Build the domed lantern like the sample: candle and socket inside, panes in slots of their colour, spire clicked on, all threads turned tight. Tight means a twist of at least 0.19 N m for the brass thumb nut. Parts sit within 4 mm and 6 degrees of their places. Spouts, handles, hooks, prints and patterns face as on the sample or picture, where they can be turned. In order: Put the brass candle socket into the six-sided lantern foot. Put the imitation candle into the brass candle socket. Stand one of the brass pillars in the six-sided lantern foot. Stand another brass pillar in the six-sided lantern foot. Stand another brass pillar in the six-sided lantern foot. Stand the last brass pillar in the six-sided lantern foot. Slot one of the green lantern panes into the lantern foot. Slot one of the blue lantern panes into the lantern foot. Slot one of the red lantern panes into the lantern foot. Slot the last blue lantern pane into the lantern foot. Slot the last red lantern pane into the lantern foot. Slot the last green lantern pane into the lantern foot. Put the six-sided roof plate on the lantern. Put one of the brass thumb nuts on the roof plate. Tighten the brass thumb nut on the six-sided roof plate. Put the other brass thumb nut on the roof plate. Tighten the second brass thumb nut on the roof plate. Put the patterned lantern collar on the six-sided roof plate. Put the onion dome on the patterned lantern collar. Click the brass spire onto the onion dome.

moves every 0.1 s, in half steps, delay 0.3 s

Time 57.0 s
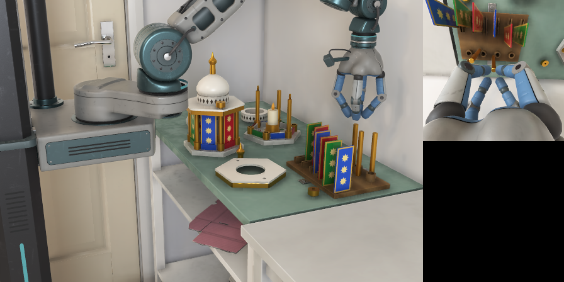C519 R591595584500600500535500594021t500480657i520500658m500520658r481500657e525509566

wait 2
R498508500
R498520500
R500530500
R500532500
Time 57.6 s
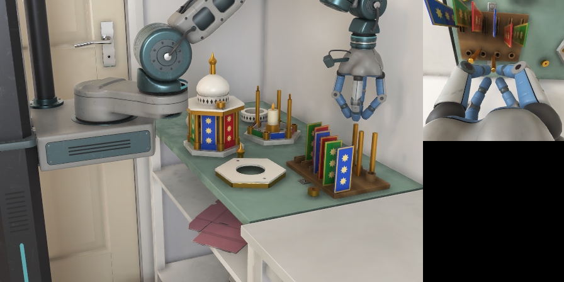C519 R591595584500600500535500594021t500480657i520500658m500520658r481500657e525509566

R500526500
R500518500
R500510500
R500506500
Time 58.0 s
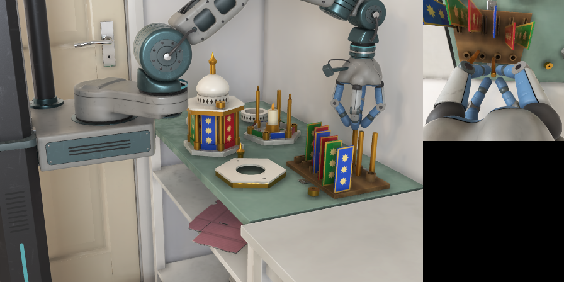C519 R591602584499600500535500594021t500480657i520500658m500520658r481500657e526511566

hold
hold
hold
Rt500505500i494500500m500495500r504500501
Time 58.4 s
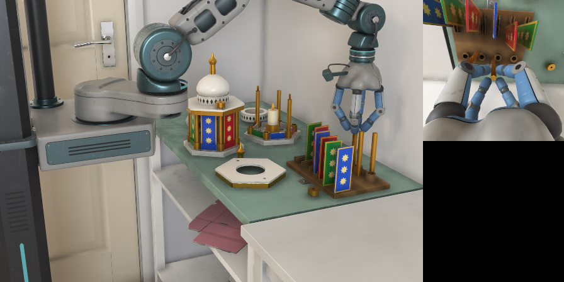C519 R591604584500600500535500594021t500480657i520500658m500520658r481500657e527512566

hold
Rt500505500m500495500r504500500
Rt500505500i494500500m500495500r506500500
Rt500505500i494500500m500495500r506500500
Rt500501499i498500499m500498499r502500499
Rt500507495i489500493m500489493r511500493
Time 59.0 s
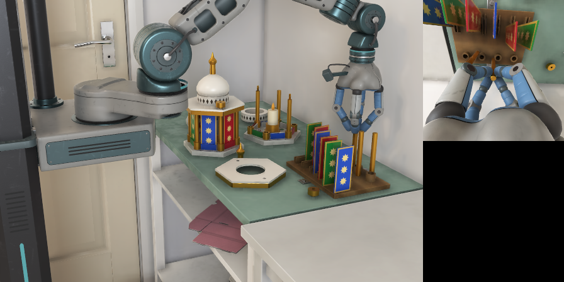C519 R591604584500600500535500594012t500485658i515500658m500516658r484500658e527512566

Rt500513492i480500486m500480487r520500487
Rt500516490i474500482m500475483r525500483
Ri475500484r524500484
Rm500476485
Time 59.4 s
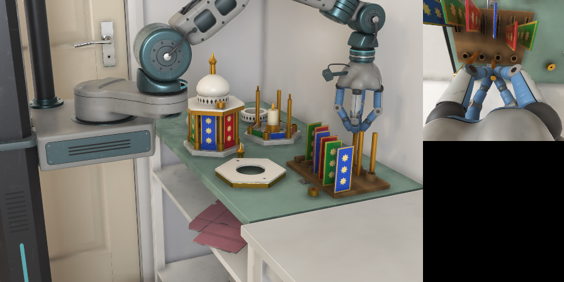C519 R591604584500600500535500594009t500486657i513500658m500514658r486500658e527512566

R500500500i476500485r524500485
Rt500514492
hold
hold
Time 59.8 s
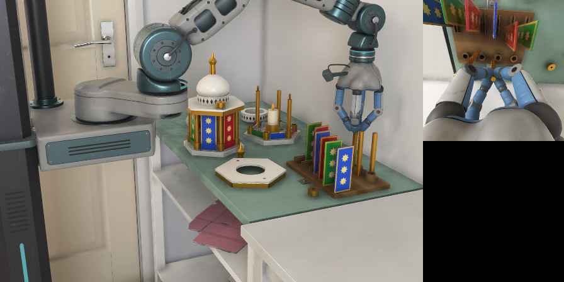C519 R591604584500600500535500594006t500488656i512500657m500513657r487500657e527512566

R500490500
R500478500
R500458500
R500442502
R495436512
R490442529500502500500
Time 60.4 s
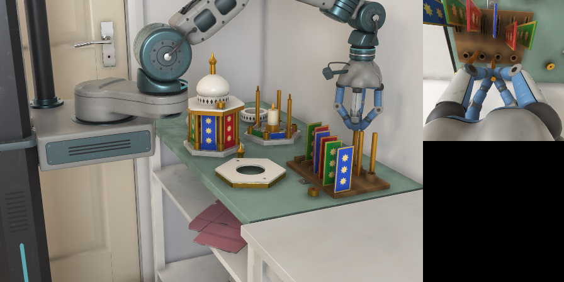C519 R591602584500600500535500594006t500488656i512500657m500513657r487500657e526511566

R481454557500506500500
R473464580500510500500e485490535
R468476596500514502500
R466484600500518500500
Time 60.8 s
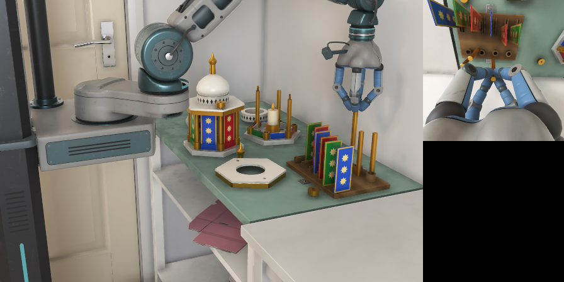C519 R590589587500600500536500593006t500488656i512500657m500513657r487500657e523507567

R463490603500520500500
R463490603500520500500
R464490601500518502500
R462490601500518502500
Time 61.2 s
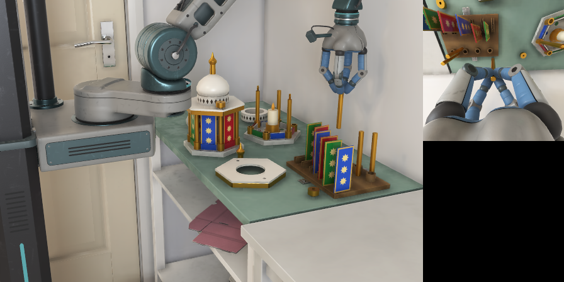C519 R584584605500600500545500589006t500488656i512500657m500513657r487500657e520505576

R460490601500518500500
R460492599500518500500
R460496597502518500500e494508554
R462500593502516500500e494514550
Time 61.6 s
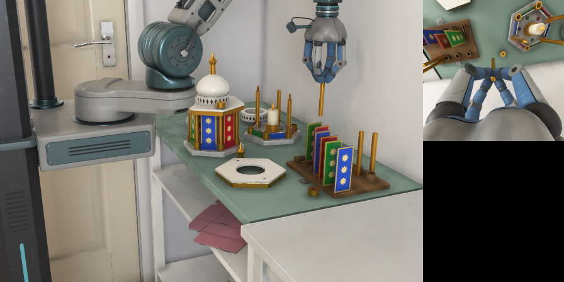C519 R576582627499600500557500582006t500488656i512500657m500513657r487500657e517504588

R467506580500510500500
R473512564500504500500
R485518539
R493520515
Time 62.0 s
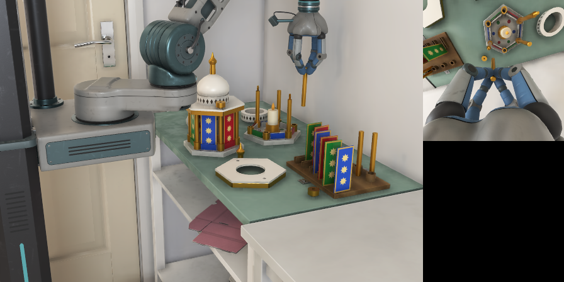C519 R568581648499600500567500574006t500488656i512500657m500513657r487500657e515505600

R498518502
R500512500
R500506500
R500504500
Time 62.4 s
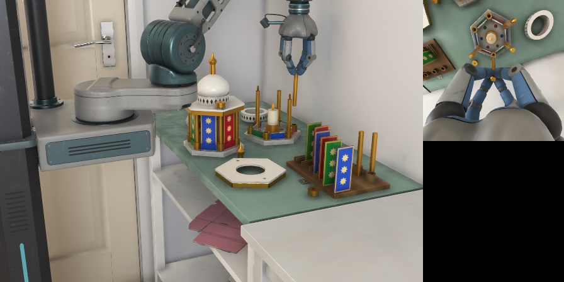C519 R564584658499600500569500573006t500488656i512500657m500513657r487500657e515508606

hold
R500502498
hold
R500500500
